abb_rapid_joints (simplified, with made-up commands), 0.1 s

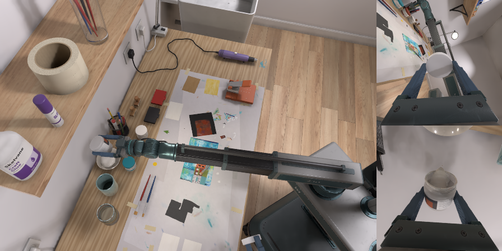R joints 38 169 169 -2 -10 2, 816 -773 174, 77 -61 -17, 62 78 1, 66. L joints -9 59 43 90 -96 165, 486 -140 216, -26 -97 0, -25 7 97, 66. Torso joints 486. Camera 741 -158 1252, -25 -41 -88, -87 50 1
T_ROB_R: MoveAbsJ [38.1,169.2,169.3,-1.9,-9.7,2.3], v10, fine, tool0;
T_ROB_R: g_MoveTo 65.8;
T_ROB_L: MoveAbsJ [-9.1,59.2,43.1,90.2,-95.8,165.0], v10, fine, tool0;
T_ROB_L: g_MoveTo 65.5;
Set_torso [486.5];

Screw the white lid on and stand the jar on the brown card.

T_ROB_R: MoveAbsJ [38.0,168.8,168.8,-1.8,-14.2,2.0], v30, fine, tool0;
T_ROB_R: g_MoveTo 56.2;
T_ROB_L: g_MoveTo 55.6;
